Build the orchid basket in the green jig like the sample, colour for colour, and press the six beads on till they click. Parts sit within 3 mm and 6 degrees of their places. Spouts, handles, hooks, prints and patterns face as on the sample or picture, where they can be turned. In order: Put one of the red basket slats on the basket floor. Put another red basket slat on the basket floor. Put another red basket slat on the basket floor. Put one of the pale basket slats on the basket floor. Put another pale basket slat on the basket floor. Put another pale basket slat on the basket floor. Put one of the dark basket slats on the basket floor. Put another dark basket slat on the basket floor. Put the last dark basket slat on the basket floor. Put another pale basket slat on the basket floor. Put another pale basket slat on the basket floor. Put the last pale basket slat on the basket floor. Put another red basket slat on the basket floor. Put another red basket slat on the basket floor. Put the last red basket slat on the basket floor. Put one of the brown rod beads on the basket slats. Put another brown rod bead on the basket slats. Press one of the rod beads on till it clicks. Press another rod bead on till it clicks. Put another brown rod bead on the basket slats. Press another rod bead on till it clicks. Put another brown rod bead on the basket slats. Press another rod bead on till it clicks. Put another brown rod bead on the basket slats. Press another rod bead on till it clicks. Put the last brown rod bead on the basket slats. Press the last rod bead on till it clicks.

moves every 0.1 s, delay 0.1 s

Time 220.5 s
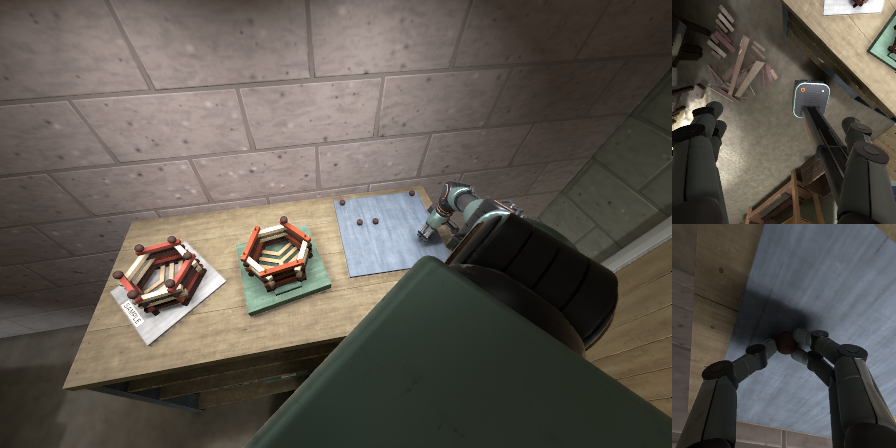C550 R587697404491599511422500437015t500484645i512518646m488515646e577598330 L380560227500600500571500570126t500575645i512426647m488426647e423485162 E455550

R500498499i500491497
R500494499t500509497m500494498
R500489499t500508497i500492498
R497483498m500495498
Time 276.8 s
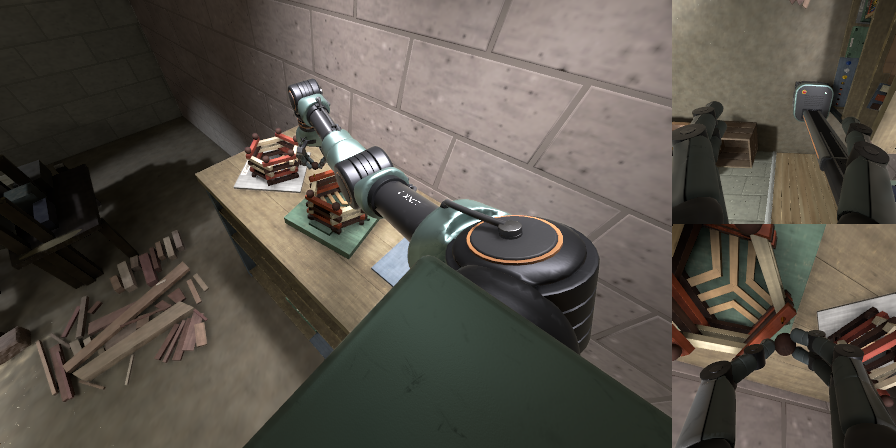C550 R483634427504599513404500529017t500482645i512515646m488516647e515581347 L381560227500600500571500571126t500575645i512426647m488426647e423485161 E455550

hold
R500499495
R499500491
R499501489
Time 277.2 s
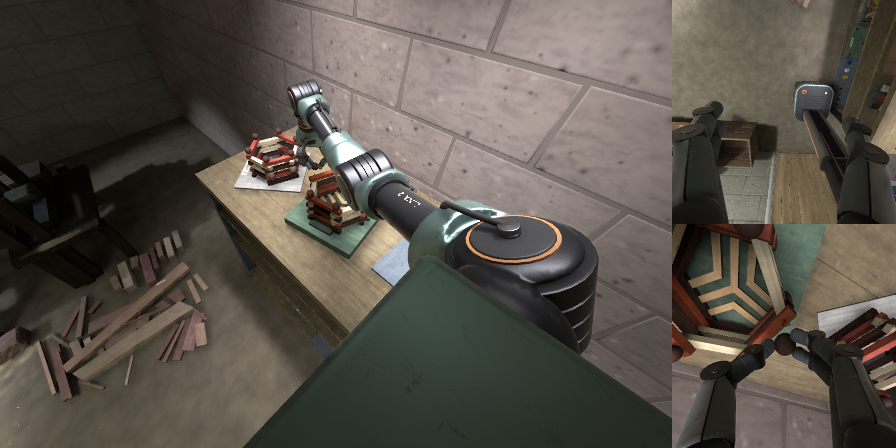C550 R483634426504599513404500529017t500482645i512515646m488516647e515582347 L381560227500600500571500570126t500575645i512426647m488426647e423485161 E455550

R499501489
R499501491
R500502495
R501502498
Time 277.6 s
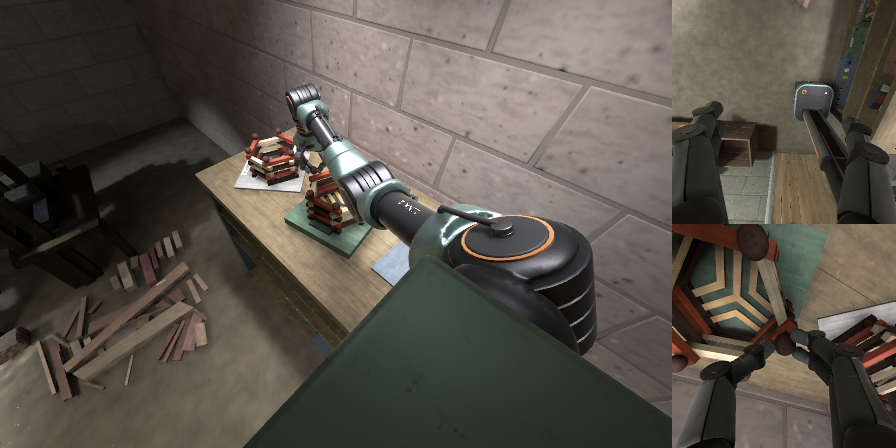C550 R482635423504599513404500529017t500482645i512515646m488516647e517588345 L381560227500600500571500570126t500575645i512426647m488426647e423485161 E455550

R501503499
R501503499
R501503498
hold
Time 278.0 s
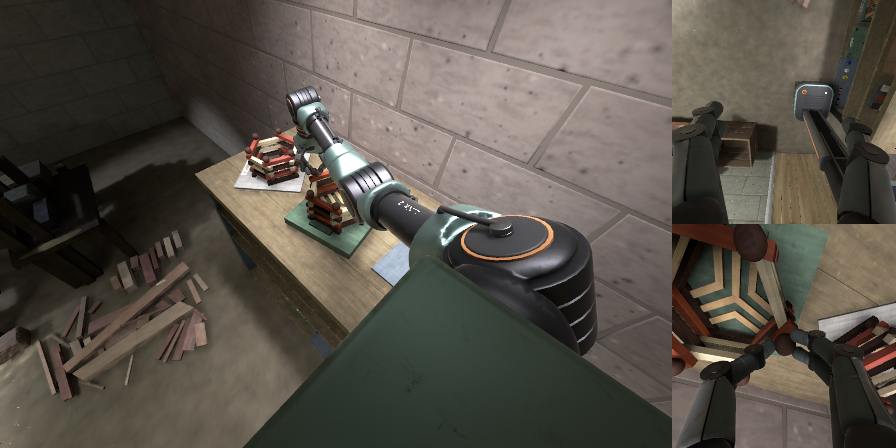C550 R482636422504599513404500529017t500482645i512515646m488516647e517589344 L381560227500600500571500570126t500575645i512426647m488426647e423485161 E455550

hold
R501503499t500506498i500496498m500492497
R501506499t500505499i500497499m500494498
Rt500502500i500499500m500498500
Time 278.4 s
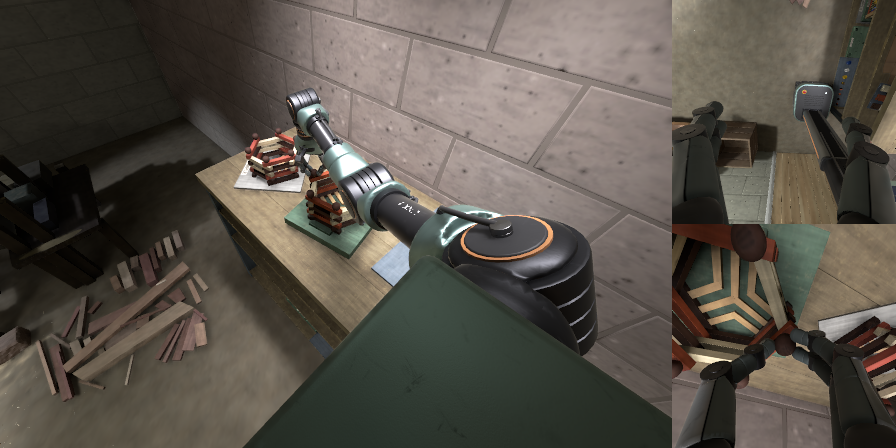C550 R482638423504599513404500529016t500482645i512515646m488516646e517589344 L381560227500600500571500570126t500575645i512426647m488426647e423485161 E455550

Rt500499500i500501500m500501500
Rt500498499i500503500m500503500
Rt500497500i500503500m500503500
Rt500498500
